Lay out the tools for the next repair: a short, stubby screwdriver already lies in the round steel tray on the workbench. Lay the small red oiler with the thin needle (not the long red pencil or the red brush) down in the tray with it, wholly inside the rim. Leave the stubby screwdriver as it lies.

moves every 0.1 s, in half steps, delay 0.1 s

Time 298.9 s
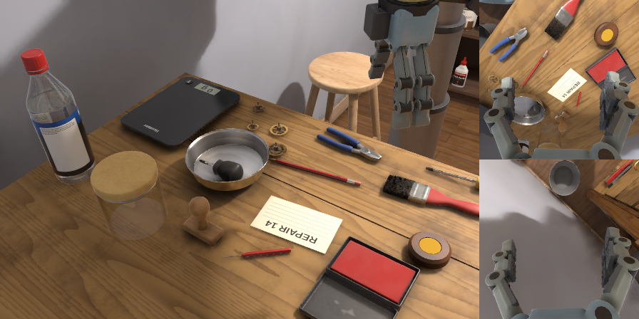C540 R481600565500600500513500401104e556569575 L549587387499600500513500401104e628517379

hold
L492500495498500501500
L481500489498500504480
L456500476494502509500
L429502460487502513466
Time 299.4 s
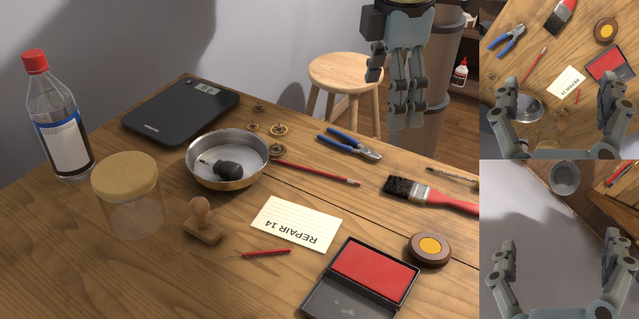C540 R481601565500600500513500401104e556569575 L546587385497600499513499401093e627522380

L410504454484502515500
L403504451482502516471
L405506450482502516500
L407508449482502516500
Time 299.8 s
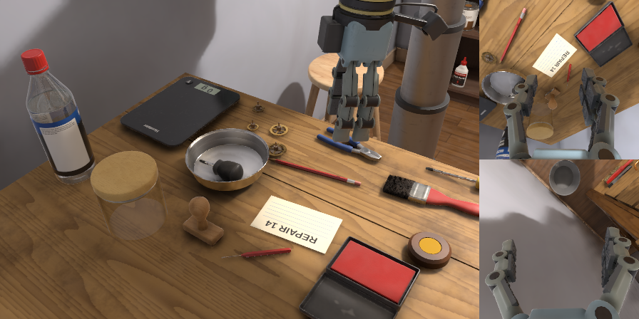C540 R481601565500600500513500401104e556569575 L527587375486598489512491401053e615544390

L413512451482502516500
L422516458484502515500
L442518466487502513500
L467518479490502511500
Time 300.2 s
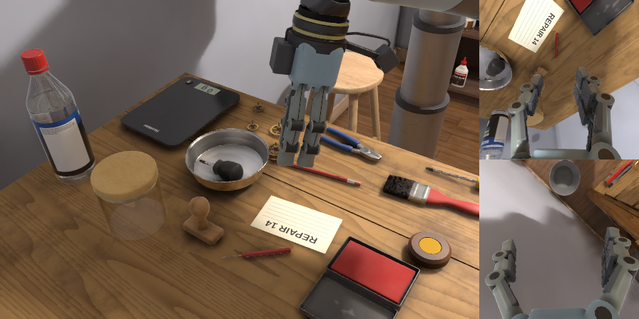C540 R481601565500600500513500401104e556569575 L510590366477595480512482402045e600553399

R503498501 L487512487
hold
hold
L500500500498500501500
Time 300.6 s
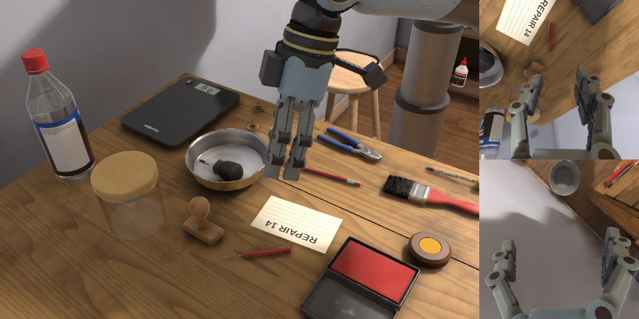C540 R481600565500600500513500401104e556569575 L507592364473594477512480403045e597554401

hold
R500504500 L500504500
R500516500e500516500 L500514500e500516500
R501532502e500534500 L501530502e500534500
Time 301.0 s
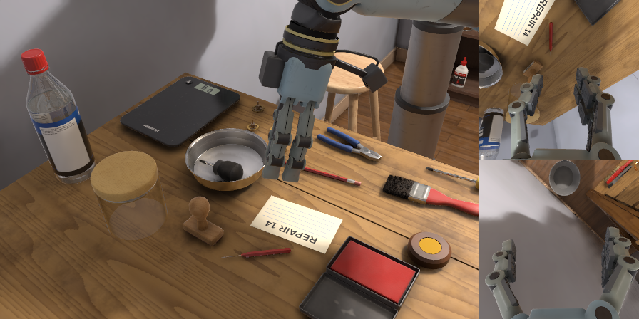C540 R481602565500600500513500401104e556570575 L507594363473593477512479403045e597555401

R501546502e501546502 L501546502e500546500
R500554500e503546501 L500554500e499548503
R502550499e502544499 L502550499e499546503
R502544499e502544499 L503544501e501544502
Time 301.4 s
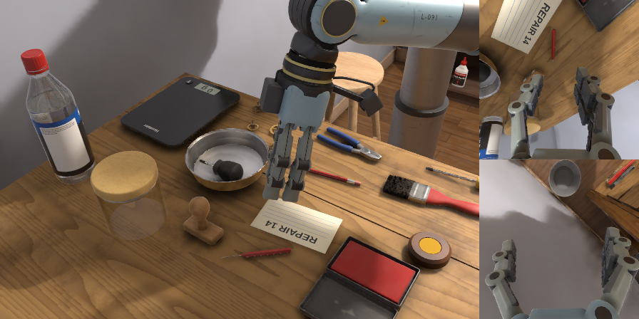C540 R481612565500600500513500401104e557578576 L507603364473593477512479403045e597562401

R500538500e500542500 L500538500e500542500
R500540500e500542500 L500540500e500542500
R500540500e500542500 L500540500e500542500
R501542502e500542500 L501542502e500544500
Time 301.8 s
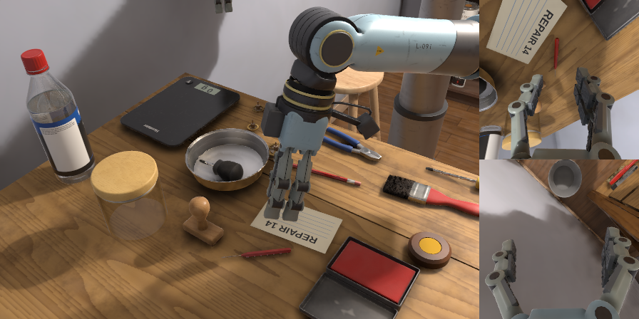C540 R481620565500600500513500401104e557587575 L507612363473593477512479403045e598571401

R501536502e498542501 L501536502e499542498
R501524502e496536501 L501524502e499536496
R500508500
hold
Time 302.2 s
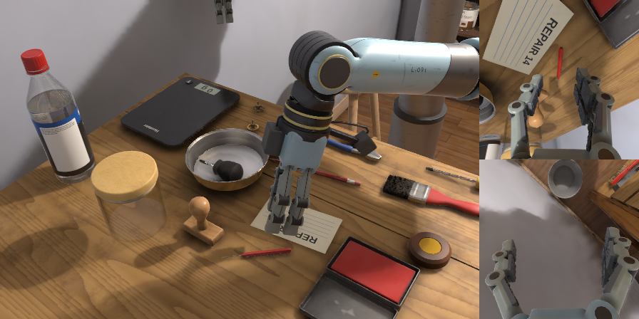C540 R481627565500600500513500401104e556595576 L507619364473593477512479403045e598580401

hold
hold
hold
L496508493506500494473
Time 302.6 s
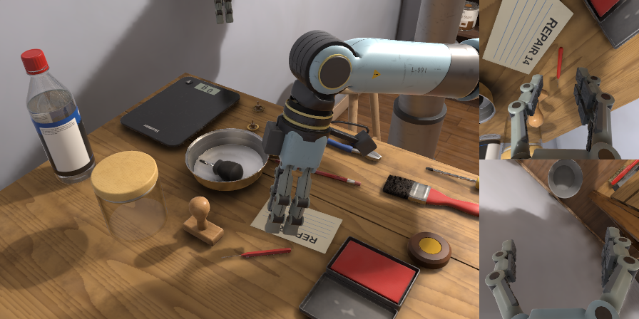C540 R481627565500600500513500401104e556596575 L507619364473593477512479403045e598580401

L490516488510500486500
L484522487517500479500
L485528488521500474500
L489530490523498473500
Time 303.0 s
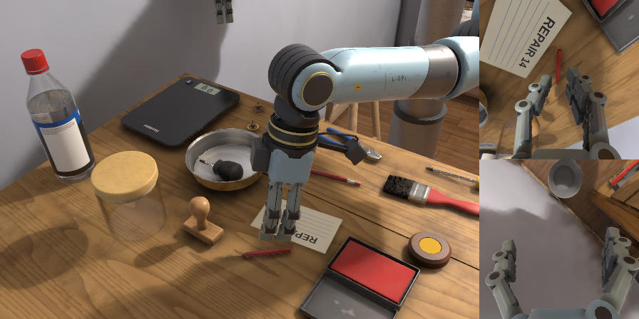C540 R481627565500600500513500401104e556596575 L504623361486598488510489401018e583576404

L493532493521498474500
L496528498516500480500
L497526502
L498524501501500497500
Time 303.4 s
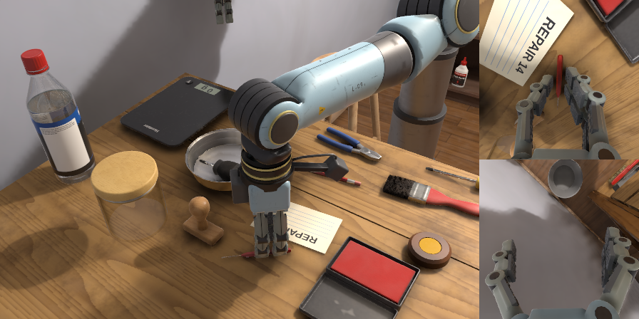C540 R481627565500600500513500401104e556596575 L503629360500600500509500400018e569566407

L502520499
L502514499
L500512500
L500510500500500500500
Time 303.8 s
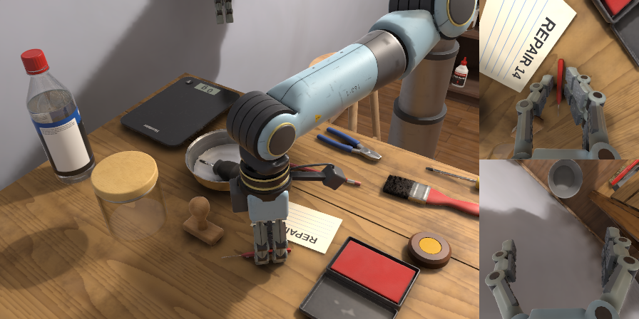C540 R481627566500600500513500401104e556596575 L503632360500600499509499400018e565563408

hold
hold
hold
L500510500500500500491
L500510500500500500491
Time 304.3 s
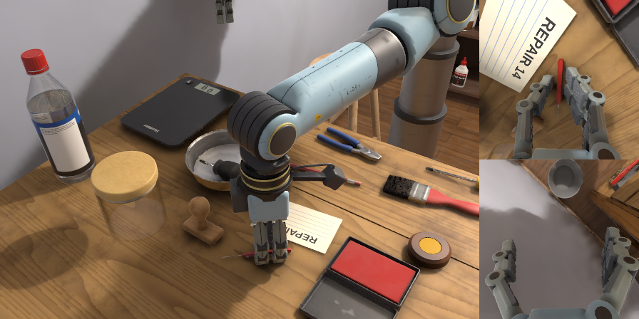C540 R481627566499600500513500401104e556596575 L503632360500600500509500400018e565562408

L500512500499500498491
L501510502501500497496
hold
hold
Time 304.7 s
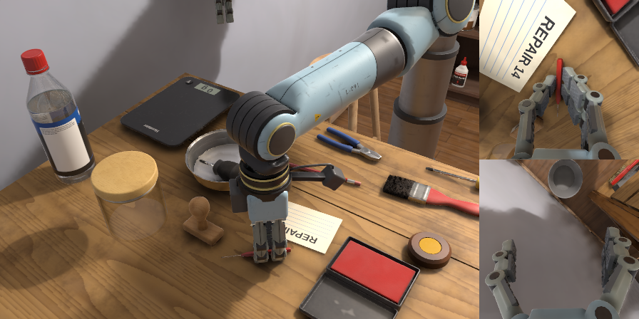C540 R481627566499600500513500401104e556596575 L502632360500600499509499400009e564562408

hold
hold
L507492503500502500500
L510474505498502501500
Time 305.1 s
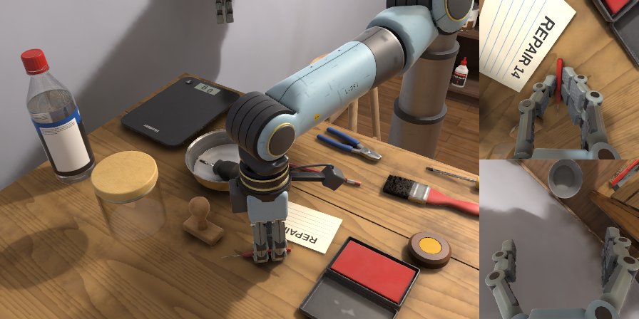C540 R481627566499600500513500401104e556596575 L502632360500600500509500400008e564561408

L516452518494508502500
L519438533491516504500
L518438550489522505500
L511444564487526509500
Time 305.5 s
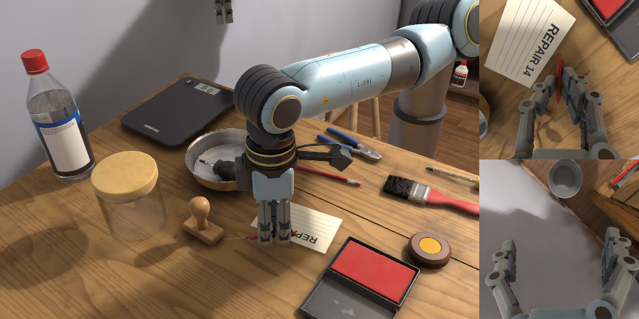C540 R481627565500600500513500401104e556596575 L505624363498600495503495400008e575572406

L501454578485530510500
L494464585484532508500
L490472590484532508500
L485480594484532508500
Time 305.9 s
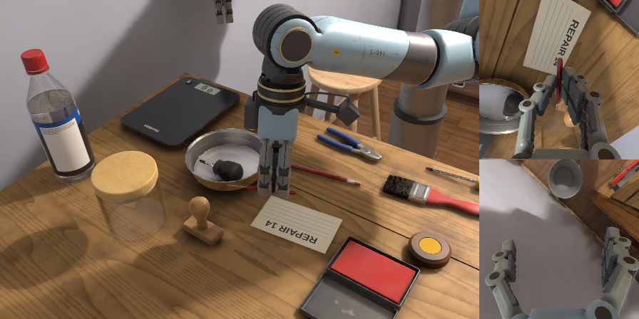C540 R481627565500600500513500401104e556596575 L506614378489598484484483403007e585582408

L478488598486530507500
L473494601487524506500
L467500600492518505500
L467510588
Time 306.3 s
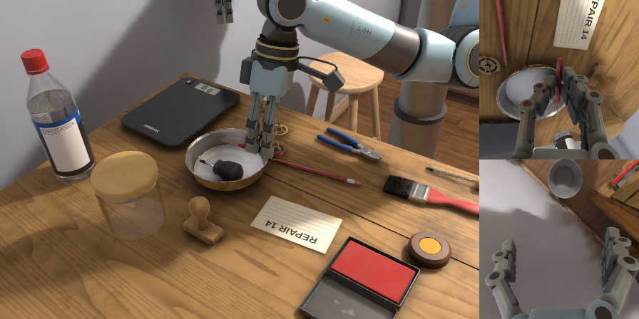C540 R481627565500600500513500401104e556596575 L502611398480595476466471411007e585591421

L467516567
L475520538
L484516515
L493508504
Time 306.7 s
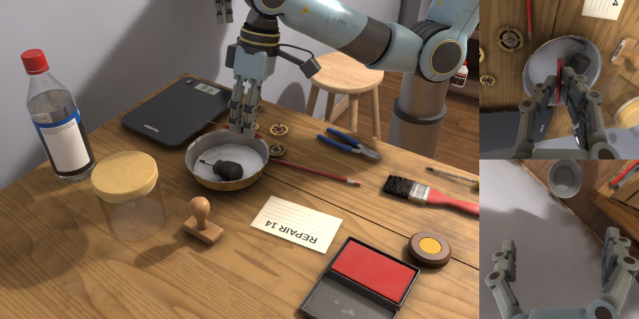C540 R481627566500600500513500401104e556596575 L495614412478594476463469412007e579595435

hold
hold
L499506496501500497500
L497514492503500493500
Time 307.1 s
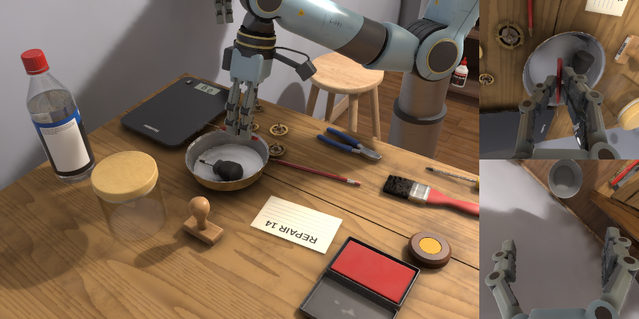C540 R481627565500600500513500401104e556596575 L494615412478595476463469412007e579595436

L496526491507500488500
L496534493509500485500
L498536497507500488500
L499534498
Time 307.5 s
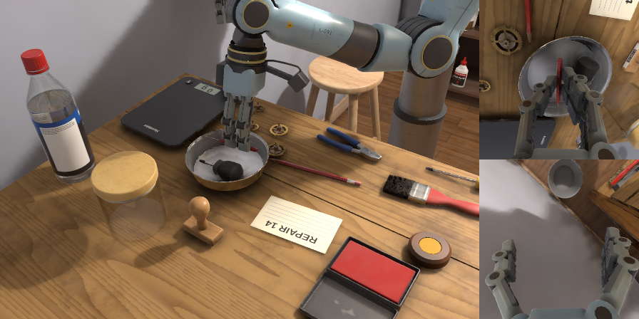C540 R481627565500600500513500401104e556596575 L493621411487597481461477411007e576593435

L502528499
L502522499
L501516502
L500510500
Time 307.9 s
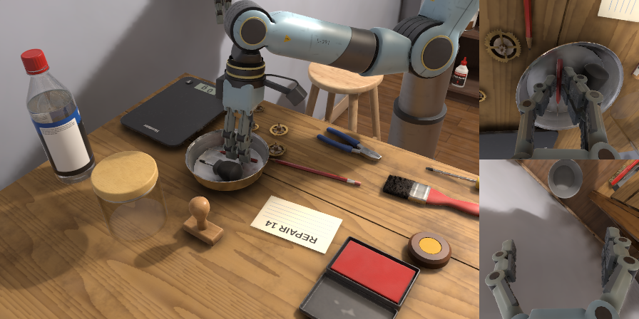C540 R481627565500600500513500401104e556596575 L493627410488597481460478411007e576593436

hold
hold
hold
hold
L501498502500500500509
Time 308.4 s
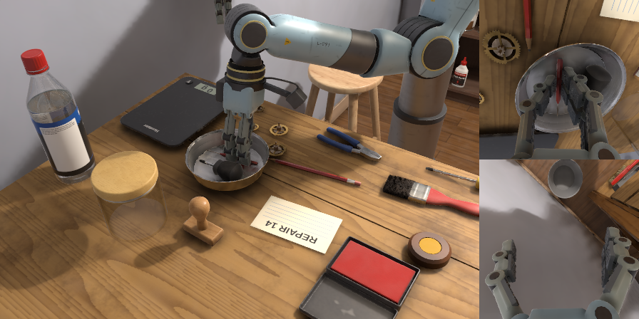C540 R481627565500600500513500401104e556596575 L493628410487597481461477411007e576594436

hold
hold
hold
L500498500
L500486500
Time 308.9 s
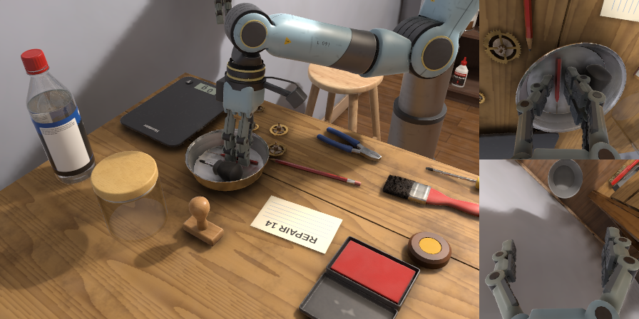C540 R481627565500600500513500401104e556596575 L493628411487597481461477411016e576594436

L502468499500500500540
L505438497501500502540
L509412496502500506540
L519402492503502512540
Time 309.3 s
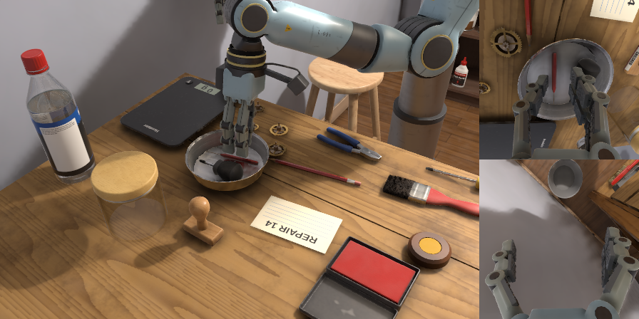C540 R481627565500600500513500401104e556596575 L494619410486597481461477411037e575593434

L531406485506502517540
L548418475508502519540
L561434470508502519532
L556458476506502513500
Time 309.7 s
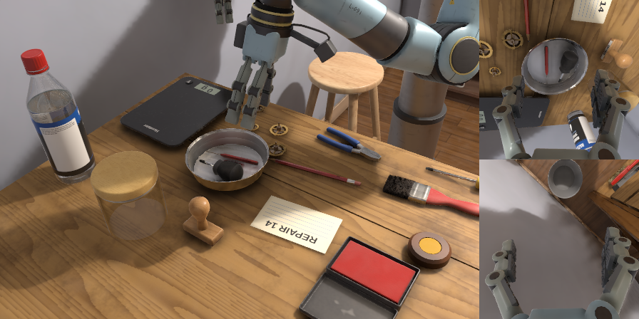C540 R481627565500600500513500401104e556596575 L501601407474595485462475411093e581590423

L538478485504502507500
L518492495
L506498498
L500498500502500499500
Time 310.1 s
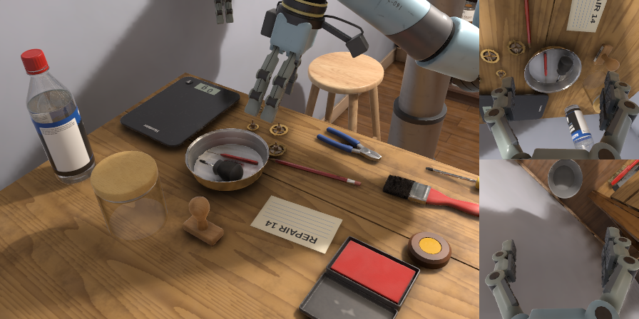C540 R481627566500600500513500401104e556596576 L508597404469594487463476411104e593587409

hold
hold
hold
hold
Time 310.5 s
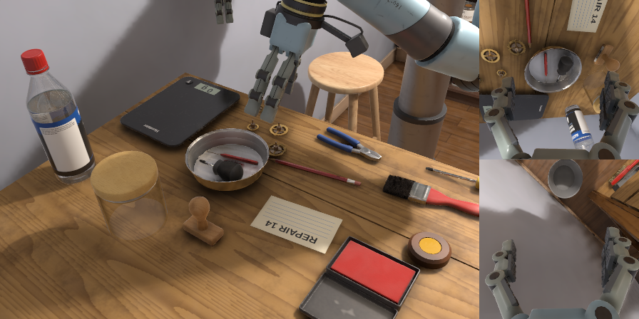C540 R481627565500600500513500401104e556596575 L508597404470595488462476410104e592586409

hold
hold
hold
hold
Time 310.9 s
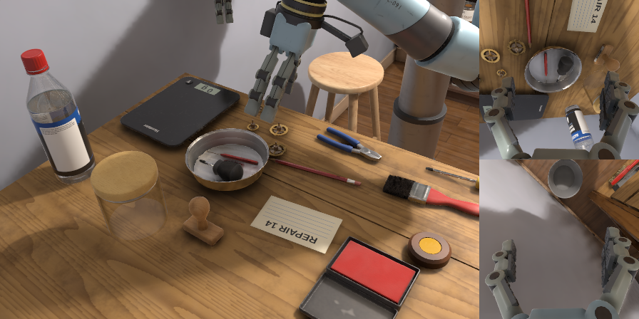C540 R481627565500600500513500401104e556596575 L508597404470595488462476410104e592586409

hold
hold
hold
hold
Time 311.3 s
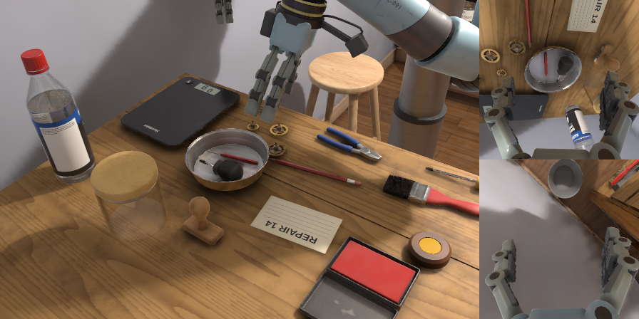C540 R481627565500600500513500401104e556596575 L508597404470595488462476410104e592586409

done
